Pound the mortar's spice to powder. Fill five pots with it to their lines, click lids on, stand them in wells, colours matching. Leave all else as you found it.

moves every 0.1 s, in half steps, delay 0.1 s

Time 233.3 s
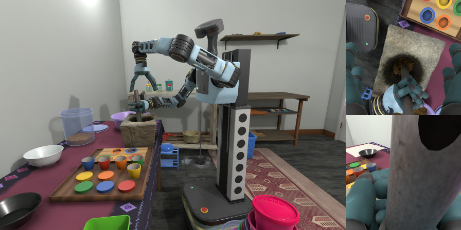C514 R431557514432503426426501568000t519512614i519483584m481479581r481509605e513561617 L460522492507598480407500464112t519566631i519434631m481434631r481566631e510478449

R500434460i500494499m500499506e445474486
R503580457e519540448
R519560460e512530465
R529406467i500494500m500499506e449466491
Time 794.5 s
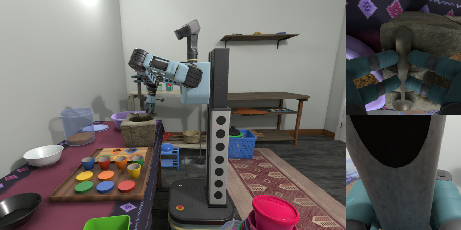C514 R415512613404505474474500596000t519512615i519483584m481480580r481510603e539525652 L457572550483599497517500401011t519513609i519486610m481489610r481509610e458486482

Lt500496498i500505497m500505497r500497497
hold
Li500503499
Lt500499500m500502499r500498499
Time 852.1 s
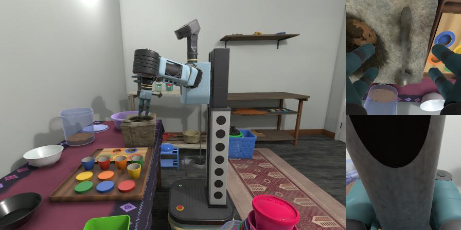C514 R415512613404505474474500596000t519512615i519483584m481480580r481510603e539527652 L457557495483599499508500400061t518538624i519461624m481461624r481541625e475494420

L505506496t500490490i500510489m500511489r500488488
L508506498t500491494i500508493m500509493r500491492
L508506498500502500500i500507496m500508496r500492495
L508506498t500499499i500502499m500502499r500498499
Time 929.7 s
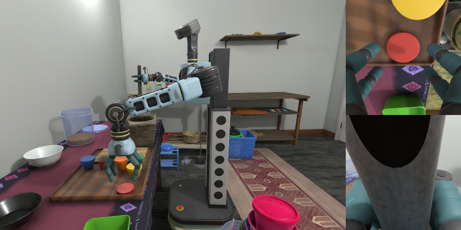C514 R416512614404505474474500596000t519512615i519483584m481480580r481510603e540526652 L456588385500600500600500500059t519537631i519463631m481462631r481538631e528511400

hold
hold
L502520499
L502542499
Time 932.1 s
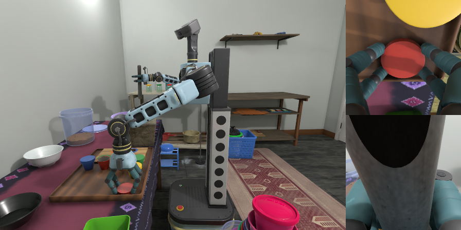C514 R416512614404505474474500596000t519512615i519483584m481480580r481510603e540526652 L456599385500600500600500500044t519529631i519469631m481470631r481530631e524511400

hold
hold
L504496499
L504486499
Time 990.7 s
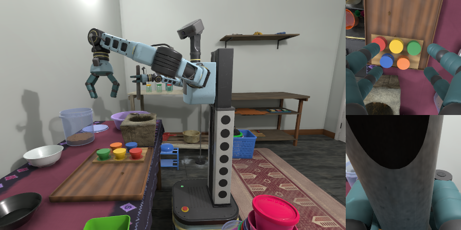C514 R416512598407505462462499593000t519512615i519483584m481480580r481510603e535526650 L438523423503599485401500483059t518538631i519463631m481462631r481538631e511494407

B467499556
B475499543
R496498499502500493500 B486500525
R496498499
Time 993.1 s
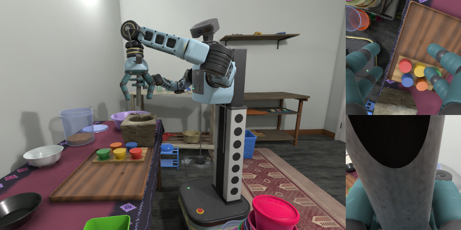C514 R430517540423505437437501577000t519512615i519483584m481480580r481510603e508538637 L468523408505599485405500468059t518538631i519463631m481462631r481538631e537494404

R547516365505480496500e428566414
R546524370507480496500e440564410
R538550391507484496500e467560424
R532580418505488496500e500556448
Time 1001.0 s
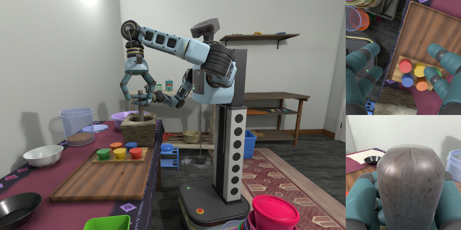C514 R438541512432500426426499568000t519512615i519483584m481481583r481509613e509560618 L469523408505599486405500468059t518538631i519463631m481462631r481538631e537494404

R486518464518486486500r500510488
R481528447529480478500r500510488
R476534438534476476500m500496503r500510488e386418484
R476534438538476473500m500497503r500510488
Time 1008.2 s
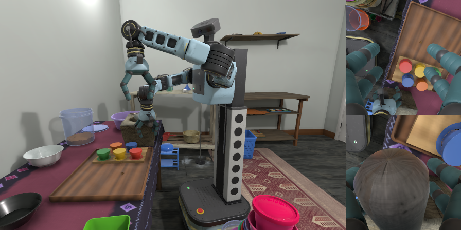C514 R463580475493599516409500459063t519460631i519539631m481540631r481461632e480518542 L469523408505599486405500468059t518538631i519463631m481462631r481538631e537494404

R499424509e489462510
R501400510r500498499e489450506
R501386510r500495499e493444504
R501384510r500493498e498446501
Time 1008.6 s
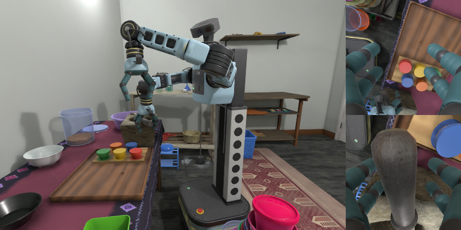C514 R463569475493599514409500459063t519460631i519539631m481540631r481467632e478511544 L469523408505599486405500468059t518538631i519463631m481462631r481538631e537494404

R502386506e504446492
R503394501r500498499e509448489
R504416499e511452488
R504448501
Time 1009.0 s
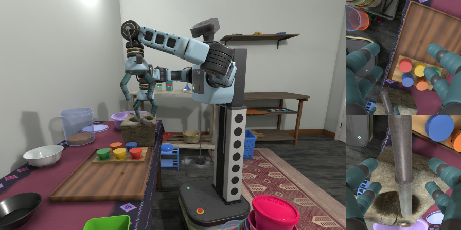C514 R463550476493599514409500458063t519460631i519539631m481540631r481460631e478502543 L469523408505599486405500468059t518538631i519463631m481462631r481538631e537494404

hold
hold
hold
R501498504
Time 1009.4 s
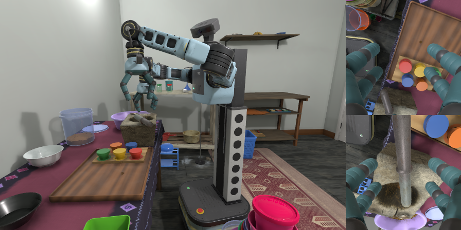C514 R463546476494599514409500458063t519460631i519539631m481540631r481460631e479500543 L469523408505599486405500468059t518538631i519463631m481462631r481538631e537494404

hold
hold
hold
hold
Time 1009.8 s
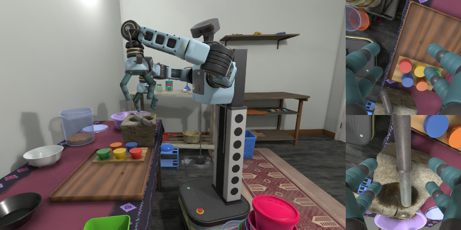C514 R463546476494599514409500458063t519460631i519539631m481540631r481460631e479500543 L469523408505599486405500468059t518538631i519463631m481462631r481538631e537494404

hold
hold
hold
hold
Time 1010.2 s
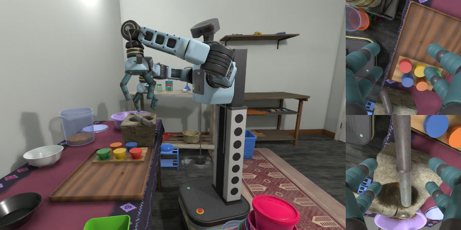C514 R463546476494599514409500458063t519460631i519539631m481540631r481460631e479500543 L469523408505599486405500468059t518538631i519463631m481462631r481538631e537494404

done
